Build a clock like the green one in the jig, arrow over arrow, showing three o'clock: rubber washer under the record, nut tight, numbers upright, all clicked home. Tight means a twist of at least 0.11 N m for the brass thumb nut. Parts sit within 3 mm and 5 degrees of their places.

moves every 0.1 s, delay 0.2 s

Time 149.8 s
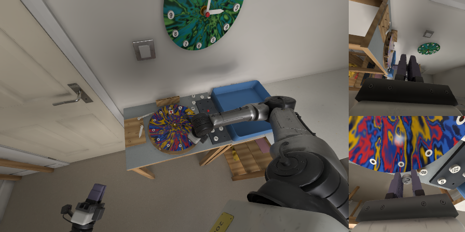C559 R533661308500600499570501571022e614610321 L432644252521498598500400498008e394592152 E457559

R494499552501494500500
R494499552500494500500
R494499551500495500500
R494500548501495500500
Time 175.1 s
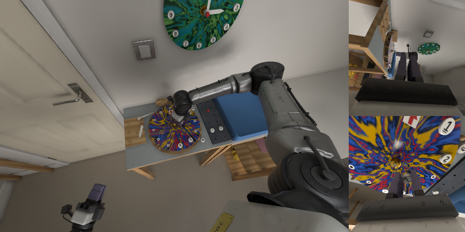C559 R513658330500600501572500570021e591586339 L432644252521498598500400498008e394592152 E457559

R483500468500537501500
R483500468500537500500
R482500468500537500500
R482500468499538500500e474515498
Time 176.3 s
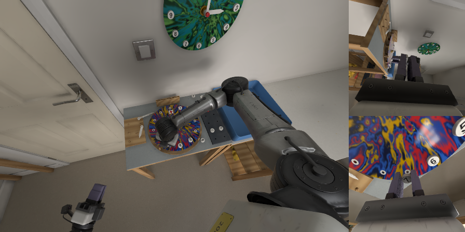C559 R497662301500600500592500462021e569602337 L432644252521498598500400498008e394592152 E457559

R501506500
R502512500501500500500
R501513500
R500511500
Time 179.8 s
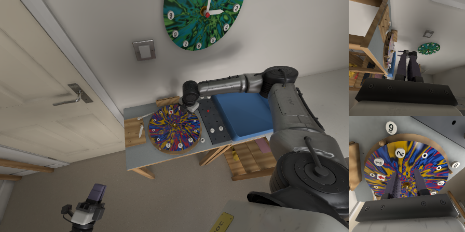C559 R525655345500600499572500430034e603587335 L432645252521498598500400498008e394592152 E457559

R516527526500506500500
R506529511
R501520502
hold
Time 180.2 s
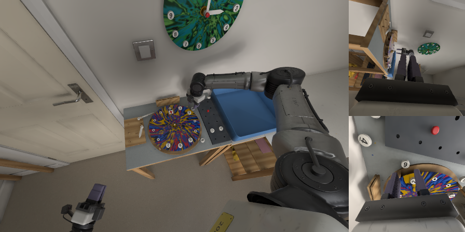C559 R535662362500600499561499421034e606588333 L432645252521498598500400498008e394592152 E457559

hold
hold
R499508499501501499500e496500502
R499517500502501499500
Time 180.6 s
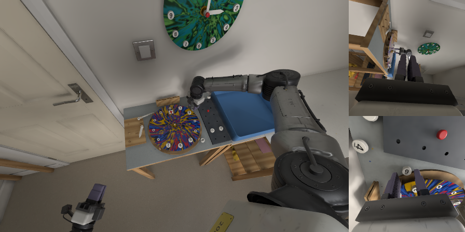C559 R536667363500600499561499421034e605590333 L432645252521498598500400498008e394592152 E457559

R499518500
R500513500
R501507500
hold
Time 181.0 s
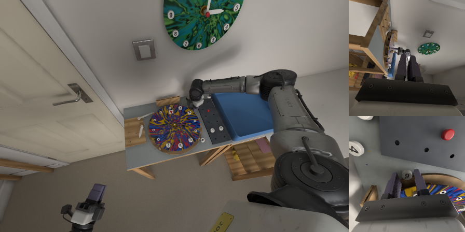C559 R535672363501600501560500420034e603591334 L432644252521498598500400498008e394592152 E457559

R500500500
hold
hold
hold
R500500500500500500466
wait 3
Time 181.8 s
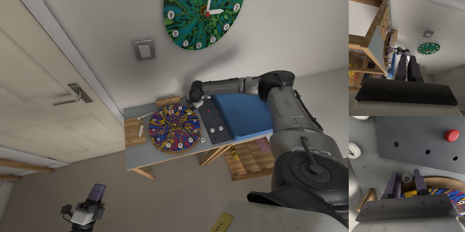C559 R535673363501600501560500420034e603591334 L432644252521498598500400498008e394592152 E457559

hold
hold
hold
hold
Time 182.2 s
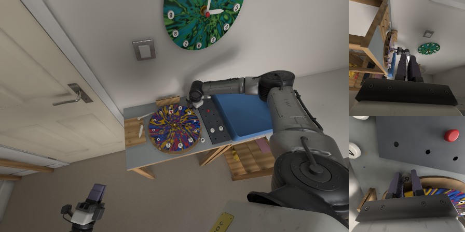C559 R535674363501600501560500420022e603591334 L432644252521498598500400498008e394592152 E457559

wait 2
R499488499
R496475497500498500500
R486470491500490500500
R474474484500480500500
R462484476500472500500
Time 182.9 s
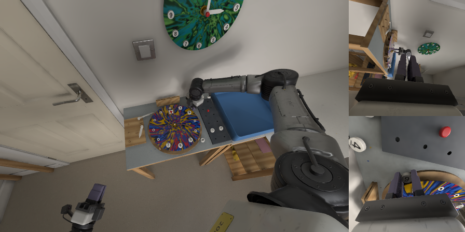C559 R534667362501600501562500422022e604590334 L432644252521498598500400498008e394592152 E457559

R456493471500467500500e471504509
R454499468499465500500e466507509
R453499469499465500500e462508508
R454500469500466500500e460508507
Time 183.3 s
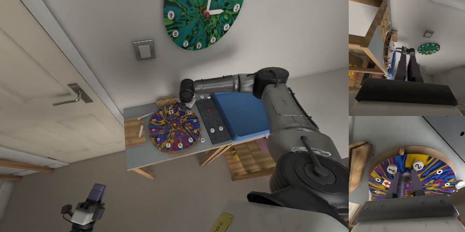C559 R518661351500600501589500455022e597590336 L432644252521498598500400498008e394592152 E457559

R453499469500466500500
R454499469500465500500
R453498469499465500500
R454499469499465500500
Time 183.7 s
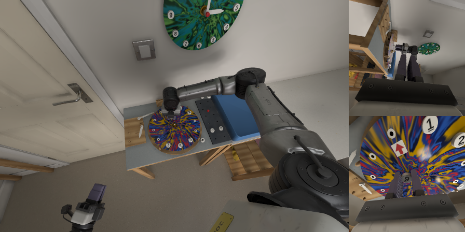C559 R498661338500600501600500504022e580593339 L432644252521498598500400498008e394592152 E457559

R456500470500467500500e454502497
R465503477500474501500
R476506485500483500500
R490506492500491500500
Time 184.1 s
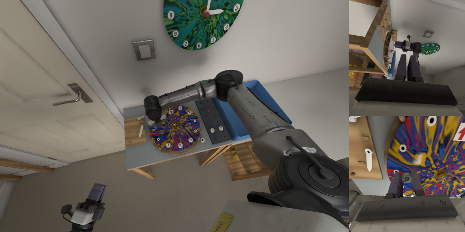C559 R479661325500600500586500552022e560596339 L432644252521498598500400498008e394592152 E457559

hold
hold
R500500501
hold
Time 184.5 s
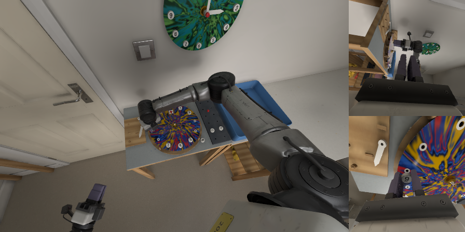C559 R475662322500600500579500561022e553597338 L432645252521498598500400498008e394592152 E457559

hold
R500507500
R500513500
R500514500
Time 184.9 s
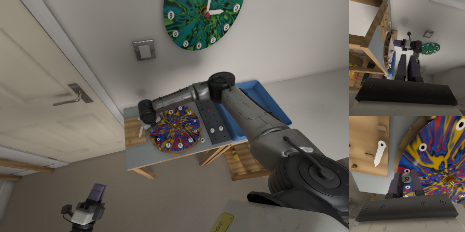C559 R475663322499600500579500561022e553597338 L432645252521498598500400498008e394592152 E457559

R500510500
R500509500
R500508500
R500508500
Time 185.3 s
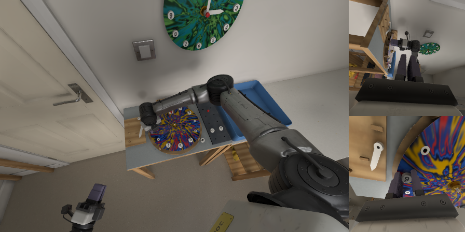C559 R475668322500600500579500561022e553599337 L432644252521498598500400498008e394592152 E457559

R500507500
R500503500
R500499500
R500498500
hold
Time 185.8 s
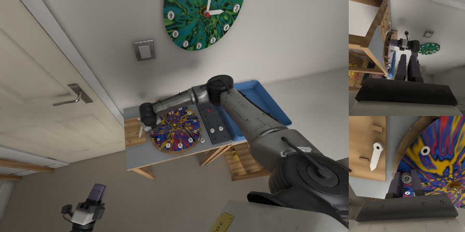C559 R475668322500600500579500561022e553600336 L432645252521498598500400498008e394592152 E457559

hold
R500499500500500500512
hold
hold
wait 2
